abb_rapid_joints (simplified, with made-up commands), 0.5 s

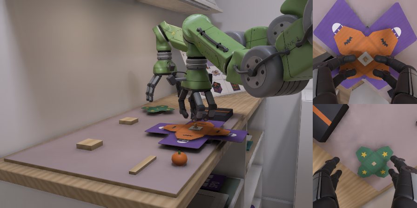R joints 15 19 49 40 127 139 66, 587 -337 934, -2 0 -100, 70 71 -1, 122, tips 18 -69 147, 18 70 147, -18 69 147, -18 -69 147. L joints -42 -21 70 66 119 148 -62, 369 -63 918, 2 -1 -100, 73 -69 2, 37, tips 19 27 131, 18 -26 131, -18 -27 131, -18 27 131. Torso joints 734. Base. Camera 106 732 1124, 43 -88 -18, -90 -44 -2
T_ROB_R: MoveAbsJ [15.3,19.3,48.5,39.5,127.0,138.6,66.4], v10, fine, tool0;
T_ROB_R: g_MoveTo 122.2;
T_ROB_R: Set_thumb [18.3,-68.7,147.0];
T_ROB_R: Set_index [18.4,69.5,146.8];
T_ROB_R: Set_middle [-18.4,69.3,146.5];
T_ROB_R: Set_ring [-18.4,-69.1,146.6];
T_ROB_L: MoveAbsJ [-42.4,-21.5,69.9,65.6,119.1,148.5,-61.6], v10, fine, tool0;
T_ROB_L: g_MoveTo 37.0;
T_ROB_L: Set_thumb [18.7,26.9,131.0];
T_ROB_L: Set_index [18.4,-26.1,130.7];
T_ROB_L: Set_middle [-18.4,-26.6,130.9];
T_ROB_L: Set_ring [-18.4,26.7,131.2];
Set_torso [734.4];
Set_base [0.0,0.0,0.0];

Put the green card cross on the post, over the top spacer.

T_ROB_R: MoveAbsJ [13.6,27.2,40.0,37.8,131.3,132.7,72.4], v80, fine, tool0;
T_ROB_R: Set_thumb [18.3,-68.8,146.9];
T_ROB_R: Set_index [18.4,69.0,146.0];
T_ROB_R: Set_middle [-18.4,69.1,146.2];
T_ROB_R: Set_ring [-18.4,-68.9,146.3];
T_ROB_L: MoveAbsJ [-25.3,-41.8,82.5,75.0,114.3,154.8,-83.9], v300, fine, tool0;
T_ROB_L: g_MoveTo 37.6;
T_ROB_L: Set_thumb [18.7,27.0,130.5];
T_ROB_L: Set_index [18.4,-26.6,130.5];
T_ROB_L: Set_middle [-18.4,-26.9,130.8];
T_ROB_L: Set_ring [-18.4,27.8,131.1];
Set_torso [737.8];
